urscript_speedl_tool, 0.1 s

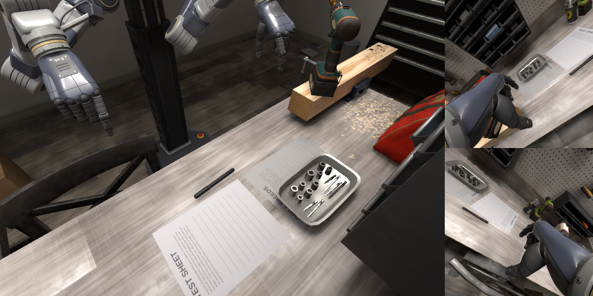R -263 322 372, 0 100 0, 62 0 -78, 53, tips 15 0 124, 15 93 125, 6 43 74, -10 40 66, -21 39 60. L 135 313 615, 2 100 -4, -55 4 84, 54, tips 15 1 125, 16 -93 125, 6 -44 74, -10 -40 66, -21 -39 60. Camera 573, 0 75 67, 100 0 0

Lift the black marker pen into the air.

speedl(in_tool([0.137, 0.096, 0.085, 0.02, -0.04, -0.05]), a=5) # right
rq_move(157) # right
set_thumb([0.006, 0.054, -0.075]) # right
set_index([0.006, -0.041, -0.054]) # right
set_middle([0.000, 0.000, 0.000]) # right
set_ring([0.000, 0.000, 0.000]) # right
set_little([0.000, 0.000, 0.000]) # right
speedl(in_tool([0.037, -0.016, -0.006, 0.20, 0.07, 0.51]), a=5) # left
rq_move(149) # left
set_thumb([0.000, -0.039, -0.056]) # left
set_index([0.000, 0.045, -0.065]) # left
set_middle([0.000, 0.000, 0.000]) # left
set_ring([0.000, 0.000, 0.000]) # left
set_little([0.000, 0.000, 0.000]) # left
